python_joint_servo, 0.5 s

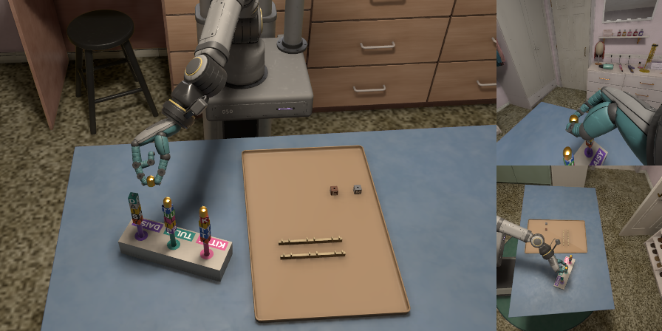R joints -2 24 -18 86 132 -31 -51, 628 -203 1072, 71 -3 -70, -3 -100 1, 5, tips 14 26 105, 13 49 105, 6 37 55. Torso joints 514. Base. Camera 1371 -81 1852, -70 5 -71, 8 100 0
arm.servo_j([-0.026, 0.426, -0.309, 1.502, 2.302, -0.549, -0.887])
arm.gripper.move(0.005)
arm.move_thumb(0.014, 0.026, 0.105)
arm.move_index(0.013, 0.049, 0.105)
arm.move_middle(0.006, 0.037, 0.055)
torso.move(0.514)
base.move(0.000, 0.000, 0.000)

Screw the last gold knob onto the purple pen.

arm.servo_j([-0.017, 0.445, -0.392, 1.622, 2.192, -0.450, -0.729])
arm.gripper.move(0.000)
arm.move_thumb(0.014, 0.032, 0.103)
arm.move_index(0.014, 0.044, 0.104)
arm.move_middle(0.006, 0.037, 0.056)
